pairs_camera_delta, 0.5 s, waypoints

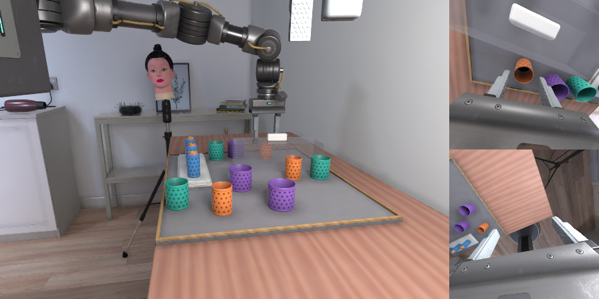R 71 -103 216, 1 96 27, -6 27 -96, 110. L 139 -51 934, 1 96 27, -99 5 -15, 58. Camera 1094, -1 -96 -27

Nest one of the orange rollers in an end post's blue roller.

R: position x=+1 y=+1 z=+0 rotation rx=+0.0 ry=+0.1 rz=+0.1 | L: position x=+3 y=+33 z=+9 rotation rx=+0.1 ry=+0.1 rz=+0.0
